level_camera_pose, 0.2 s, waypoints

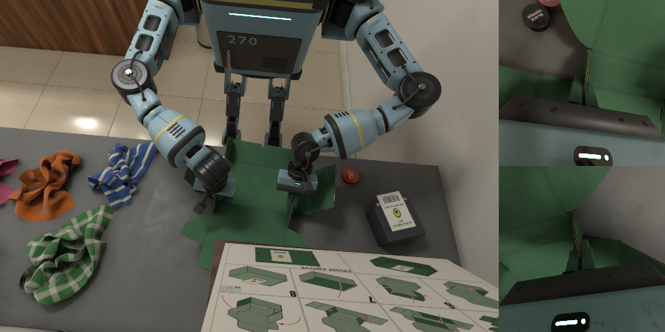R -74 845 310, 0 100 4, -98 -1 20, 3. L 150 840 269, -10 81 -58, -98 1 18, 2. Base. Camera 896, 3 90 44, 100 -3 0
R481711328500600504402499520003 L538710317490581442402501518002 B500500500

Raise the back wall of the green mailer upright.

R482711328500600504402499519000 L537710317489580441402500518000
